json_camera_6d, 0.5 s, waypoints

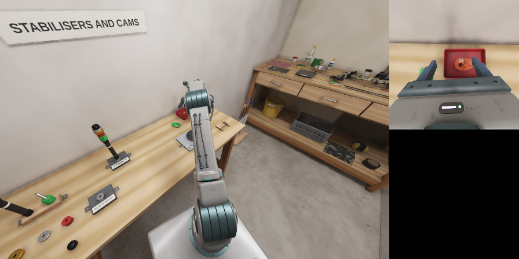R -81 -191 988, -45 34 83, 65 -51 56, 88. Base. Camera 645, 0 -73 -68
{"arm": {"position": [-0.081, -0.191, 0.988], "rotation": [-0.611, -0.792, -0.008, 0.652, -0.509, 0.562], "gripper": 0.088}, "base": [0.000, 0.000, 0.000]}

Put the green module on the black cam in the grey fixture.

{"arm": {"position": [-0.135, -0.095, 0.930], "rotation": [-0.745, -0.652, -0.142, 0.406, -0.611, 0.680], "gripper": 0.088}, "base": [0.000, 0.000, 0.000]}
